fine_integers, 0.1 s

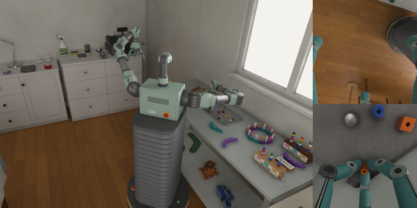R 490 -294 21, 0 0 -100, -88 48 0, 11, tips 0 -14 147, 11 6 147, -11 7 147. L 498 415 398, 0 0 -100, 0 -100 0, 142, tips 0 82 147, 71 -41 147, -71 -41 147. Base. Camera -1323 -427 1044, 82 29 -49, 34 -94 2
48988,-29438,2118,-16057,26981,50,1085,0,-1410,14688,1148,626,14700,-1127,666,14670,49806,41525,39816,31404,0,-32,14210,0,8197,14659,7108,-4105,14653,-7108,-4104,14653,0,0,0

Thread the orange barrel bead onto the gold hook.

48857,-29597,4131,-16058,26977,50,0,0,-1077,14548,696,373,14471,-689,408,14440,49793,41536,39823,31415,-1,-30,14210,0,8201,14657,7109,-4105,14653,-7109,-4104,14653,-13,-3,1
